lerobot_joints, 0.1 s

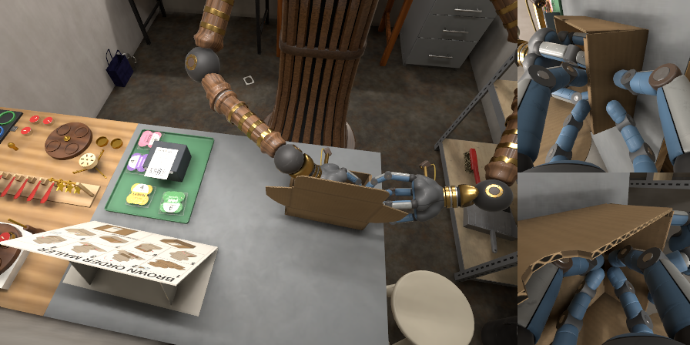R joints 34 43 -90 85 80 -46 -5, 642 157 24, 5 78 -62, 73 40 55, 13, tips 0 -14 177, 19 3 180, 1 19 181, -14 2 178. L joints 64 58 -104 77 130 -65 -55, 646 202 67, -3 -90 -43, -69 33 -64, 47, tips 0 31 179, 36 -4 180, 4 -36 180, -24 -5 175. Torso joints 412. Base. Camera 1058 -46 862, -49 -12 -86, -17 98 -4
{"right_j1.pos": 33.5, "right_j2.pos": 42.8, "right_j3.pos": -90.0, "right_j4.pos": 84.7, "right_j5.pos": 79.8, "right_j6.pos": -46.2, "right_j7.pos": -5.3, "right_grip.pos": 7, "right_thumb_x.pos": 0.0, "right_thumb_y.pos": -13.6, "right_thumb_z.pos": 177.4, "right_index_x.pos": 18.9, "right_index_y.pos": 3.1, "right_index_z.pos": 179.8, "right_middle_x.pos": 1.1, "right_middle_y.pos": 19.2, "right_middle_z.pos": 180.7, "right_ring_x.pos": -14.2, "right_ring_y.pos": 2.0, "right_ring_z.pos": 177.8, "left_j1.pos": 64.2, "left_j2.pos": 57.9, "left_j3.pos": -103.7, "left_j4.pos": 76.5, "left_j5.pos": 129.8, "left_j6.pos": -64.7, "left_j7.pos": -55.3, "left_grip.pos": 24, "left_thumb_x.pos": 0.0, "left_thumb_y.pos": 31.0, "left_thumb_z.pos": 179.2, "left_index_x.pos": 36.1, "left_index_y.pos": -4.4, "left_index_z.pos": 180.1, "left_middle_x.pos": 4.2, "left_middle_y.pos": -35.9, "left_middle_z.pos": 179.7, "left_ring_x.pos": -23.8, "left_ring_y.pos": -5.0, "left_ring_z.pos": 175.2, "t1.pos": 412.2, "forward.pos": 0.0, "left.pos": 0.0, "turn_left.pos": 0.0}

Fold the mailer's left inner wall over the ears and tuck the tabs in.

{"right_j1.pos": 34.5, "right_j2.pos": 43.2, "right_j3.pos": -90.8, "right_j4.pos": 85.5, "right_j5.pos": 78.6, "right_j6.pos": -47.2, "right_j7.pos": -3.9, "right_grip.pos": 17, "right_thumb_x.pos": 0.0, "right_thumb_y.pos": -17.0, "right_thumb_z.pos": 179.6, "right_index_x.pos": 36.9, "right_index_y.pos": 5.1, "right_index_z.pos": 185.8, "right_middle_x.pos": 6.0, "right_middle_y.pos": 36.5, "right_middle_z.pos": 187.0, "right_ring_x.pos": -16.6, "right_ring_y.pos": -0.3, "right_ring_z.pos": 178.9, "left_j1.pos": 62.9, "left_j2.pos": 57.3, "left_j3.pos": -104.0, "left_j4.pos": 75.1, "left_j5.pos": 129.4, "left_j6.pos": -65.2, "left_j7.pos": -55.8, "left_grip.pos": 18, "left_thumb_x.pos": 0.0, "left_thumb_y.pos": 33.0, "left_thumb_z.pos": 179.2, "left_index_x.pos": 28.1, "left_index_y.pos": 2.6, "left_index_z.pos": 178.1, "left_middle_x.pos": -2.8, "left_middle_y.pos": -28.9, "left_middle_z.pos": 177.7, "left_ring_x.pos": -37.8, "left_ring_y.pos": 0.0, "left_ring_z.pos": 182.2, "t1.pos": 411.3, "forward.pos": 0.0, "left.pos": 0.1, "turn_left.pos": 0.0}
